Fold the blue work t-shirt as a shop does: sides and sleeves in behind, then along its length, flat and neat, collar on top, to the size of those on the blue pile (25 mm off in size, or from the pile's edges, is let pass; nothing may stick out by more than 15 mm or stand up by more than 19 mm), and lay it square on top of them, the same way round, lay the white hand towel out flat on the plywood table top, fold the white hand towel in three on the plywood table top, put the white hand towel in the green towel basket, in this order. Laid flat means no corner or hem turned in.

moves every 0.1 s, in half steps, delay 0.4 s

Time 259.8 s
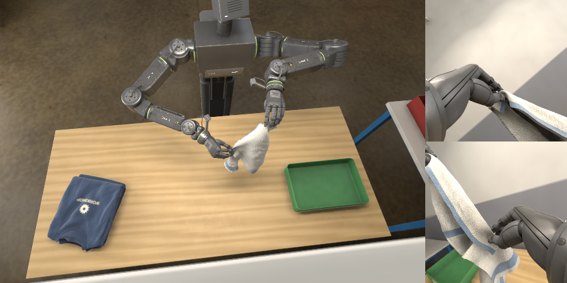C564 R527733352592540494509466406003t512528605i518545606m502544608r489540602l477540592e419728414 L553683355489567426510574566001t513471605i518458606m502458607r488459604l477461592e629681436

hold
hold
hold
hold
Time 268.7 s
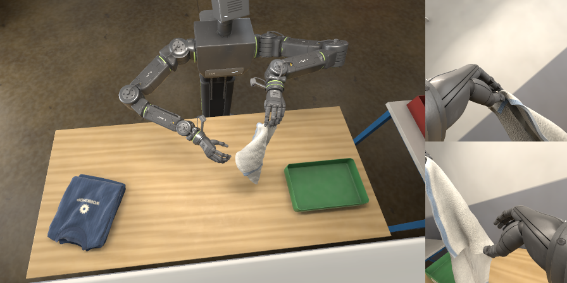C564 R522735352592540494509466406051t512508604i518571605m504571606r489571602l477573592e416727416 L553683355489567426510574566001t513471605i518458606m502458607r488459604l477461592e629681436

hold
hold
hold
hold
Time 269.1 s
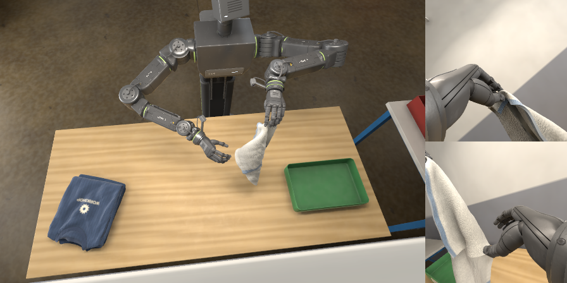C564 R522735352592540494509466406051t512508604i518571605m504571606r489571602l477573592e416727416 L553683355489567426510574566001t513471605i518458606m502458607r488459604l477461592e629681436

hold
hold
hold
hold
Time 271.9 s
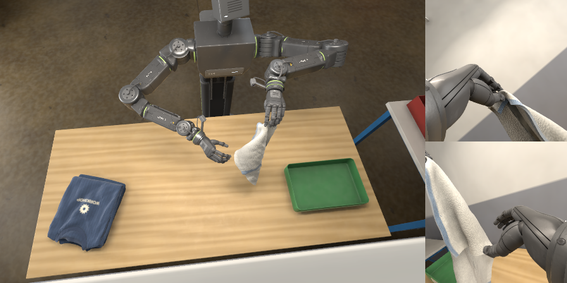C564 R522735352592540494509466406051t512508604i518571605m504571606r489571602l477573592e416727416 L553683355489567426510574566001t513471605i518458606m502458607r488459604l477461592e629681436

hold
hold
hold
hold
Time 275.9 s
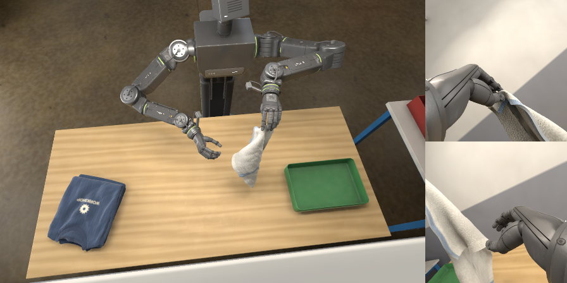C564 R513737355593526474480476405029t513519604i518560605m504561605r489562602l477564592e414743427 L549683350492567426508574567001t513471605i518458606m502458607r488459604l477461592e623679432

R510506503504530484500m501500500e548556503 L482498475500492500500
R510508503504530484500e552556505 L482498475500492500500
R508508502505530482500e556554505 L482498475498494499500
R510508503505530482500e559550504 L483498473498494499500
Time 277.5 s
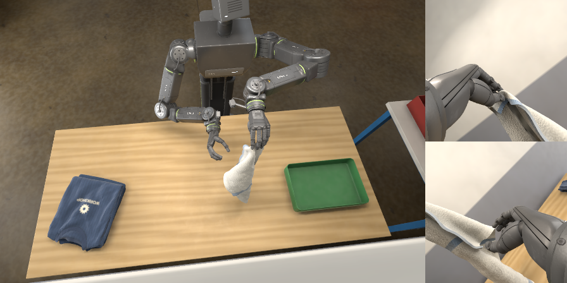C564 R519740352567502426426499433032t513517605i518562605m504562605r489562602l477564592e448774431 L539683333501567426498574567001t513471605i518458606m502458607r488459604l477461592e605677419

R501498503
hold
hold
hold
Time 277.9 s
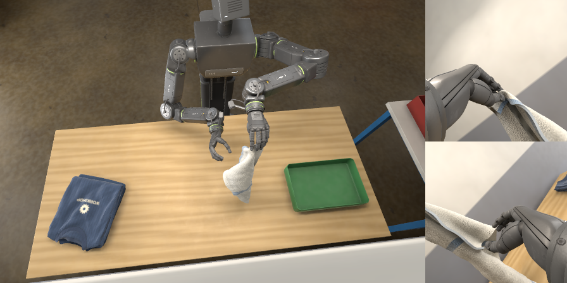C564 R520740351565500424424500435032t513517605i518562605m504562605r489562602l477564592e452776433 L539683333502567426498574567001t513471605i518458606m502458607r488459604l477461592e604677419

hold
hold
hold
hold
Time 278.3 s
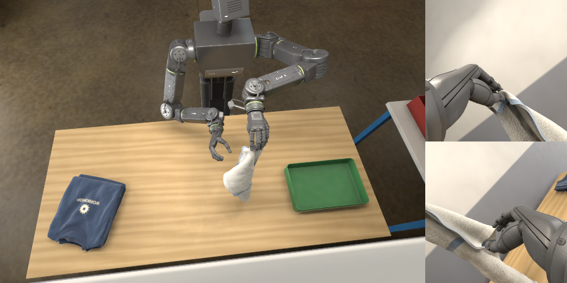C564 R520740351565500424424500435032t513517605i518562605m504562605r489562602l477564592e453776433 L539683333502567425498575567001t513471605i518458606m502458607r488459604l477461592e604677419

hold
hold
hold
hold
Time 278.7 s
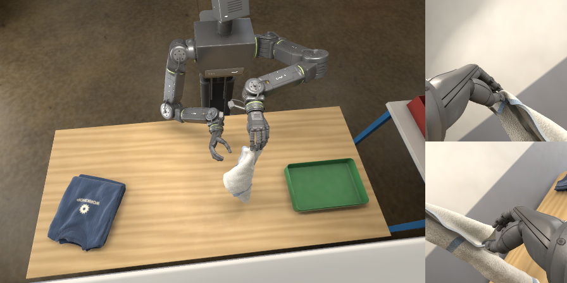C564 R520740351565500424424500435032t513517605i518562605m504562605r489562602l477564592e453776433 L539683333502567425498575567001t513471605i518458606m502458607r488459604l477461592e604677419

hold
hold
hold
hold
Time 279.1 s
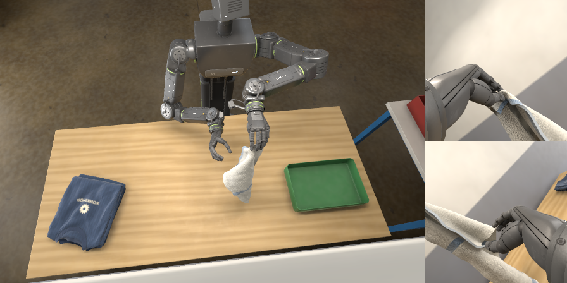C564 R520740351565500424424500435032t513517605i518562605m504562605r489562602l477564592e453776433 L539683333502567425498575567001t513471605i518458606m502458607r488459604l477461592e604677419

hold
hold
hold
hold
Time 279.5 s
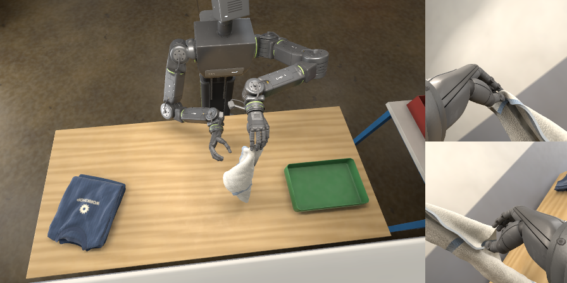C564 R520740351565500424424500435032t513517605i518562605m504562605r489562602l477564592e453776433 L539683333502567425498575567001t513471605i518458606m502458607r488459604l477461592e604677419

hold
hold
hold
hold
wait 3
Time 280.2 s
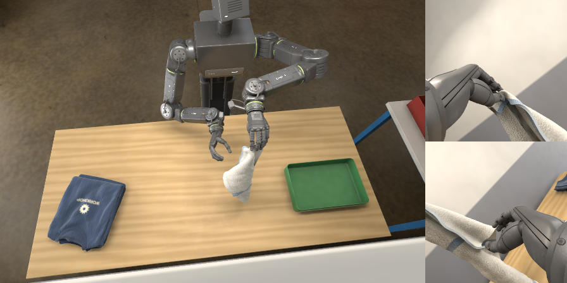C564 R520740351565500424424500435032t513517605i518562605m504562605r489562602l477564592e453776433 L539683333502567425498575567001t513471605i518458606m502458607r488459604l477461592e604677419

hold
hold
hold
hold
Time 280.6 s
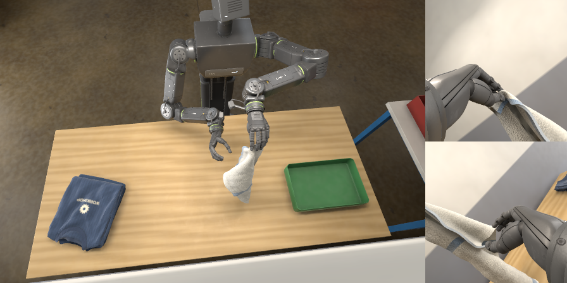C564 R520740351565500424424500435032t513517605i518562605m504562605r489562602l477564592e453776433 L539683333502567425498575567001t513471605i518458606m502458607r488459604l477461592e604677419

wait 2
R515498490
R528498477
R540496467
R544496464e542486468
R537496468e536486471
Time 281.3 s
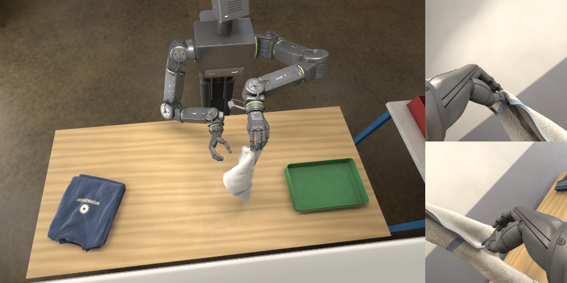C564 R520740351565500424424500435032t513517605i518562605m504562605r489562602l477564592e453776432 L539683333502567425498575567001t513471605i518458606m502458607r488459604l477461592e604677419

R528498472e529486475
R521498477e524488481
R518498478e523490483
R514498478e517490484
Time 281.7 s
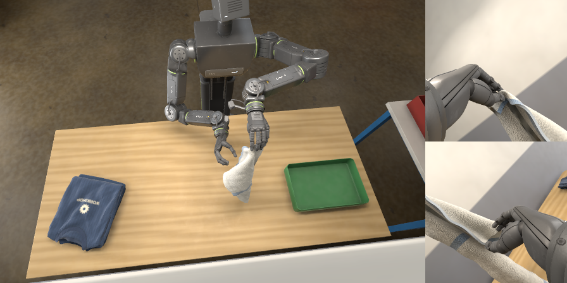C564 R528740344565500424424500435032t513517605i518562605m504562605r489562602l477564592e460775428 L539683333502567425498575567001t513471605i518458606m502458607r488459604l477461592e604677419

R511498479e515490485
R506498480e512490486
R505500482e508492489
R502498488
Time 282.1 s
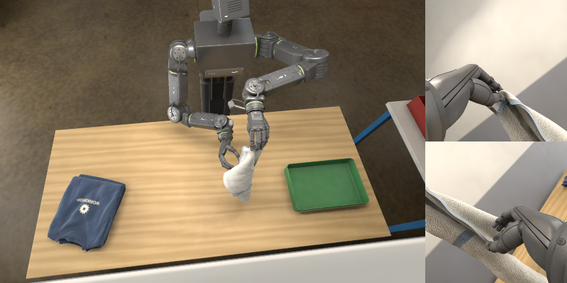C564 R531740340565500424424500435032t513517605i518562605m504562605r489562602l477564592e464773425 L539683333502567425498575567001t513471605i518458606m502458607r488459604l477461592e604677419

hold
hold
hold
hold
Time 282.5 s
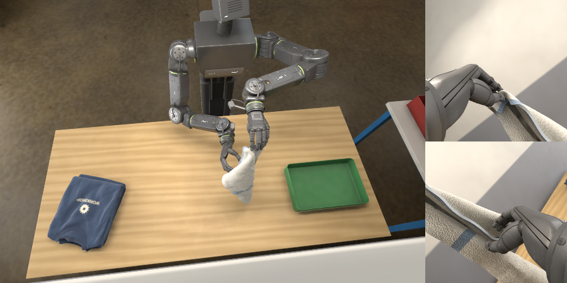C564 R532740337565500424424500435032t513517605i518562605m504562605r489562602l477564592e465772423 L539683333502567425498575567001t513471605i518458606m502458607r488459604l477461592e604677419

hold
hold
hold
hold
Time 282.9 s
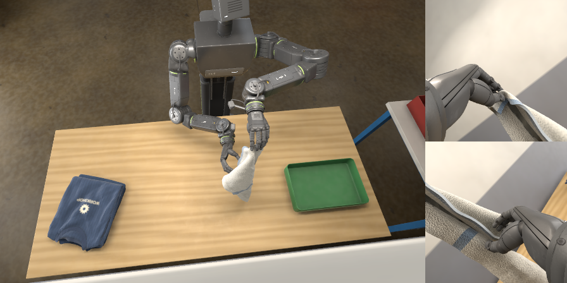C564 R532740336565500424424500435032t513517605i518562605m504562605r489562602l477564592e465772423 L539683333502567425498575567001t513471605i518458606m502458607r488459604l477461592e604677419

hold
hold
hold
hold
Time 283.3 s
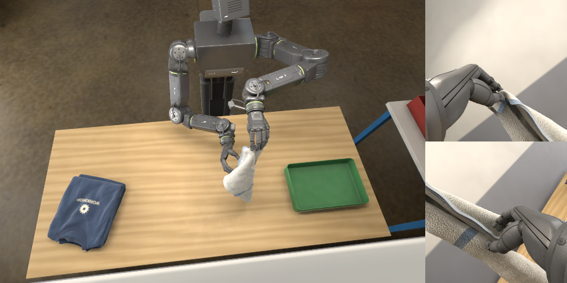C564 R532740336565500424424500435032t513517605i518562605m504562605r489562602l477564592e465772423 L539683333502567425498575567001t513471605i518458606m502458607r488459604l477461592e604677419

hold
hold
hold
hold
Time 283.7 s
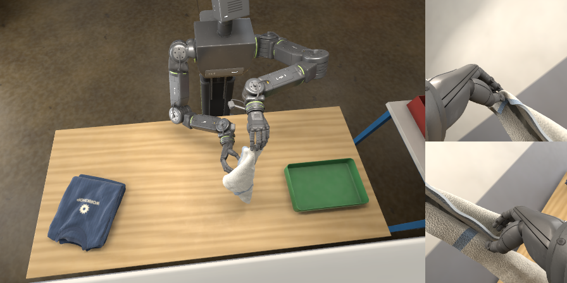C564 R532740336565500424424500435032t513517605i518562605m504562605r489562602l477564592e465772423 L539683333502567425498575567001t513471605i518458606m502458607r488459604l477461592e604677419

hold
hold
hold
hold
